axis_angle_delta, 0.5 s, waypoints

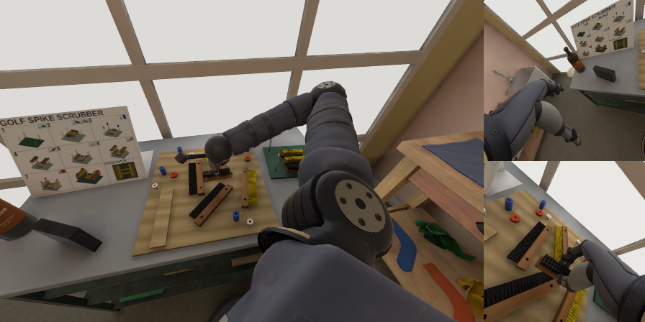R 435 -339 133, 0 1 -100, 77 -64 0, 17, tips 15 31 124, 23 63 125, 6 63 125, -10 42 56, -22 42 51. L 401 303 462, 0 0 -100, -100 0 0, 96, tips 15 12 123, 21 -106 124, 4 -106 125, -13 -107 122, -28 -104 102. Base. Head -52 44. Camera 100 -65 604, 44 -57 -70, -79 -61 0

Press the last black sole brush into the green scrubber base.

right position: -5.2 -18.7 3.2; rotation: -0.03 0.01 -1.00 3.6; gripper: 0.3; thumb: 0.2 1.7 -0.6; index: -0.1 -1.0 -0.3; middle: 0.0 -0.8 -0.3; ring: 0.0 0.0 0.0; little: 0.1 -0.1 0.1
left position: 0.0 0.0 0.0
base: 0.0 0.0 0.0
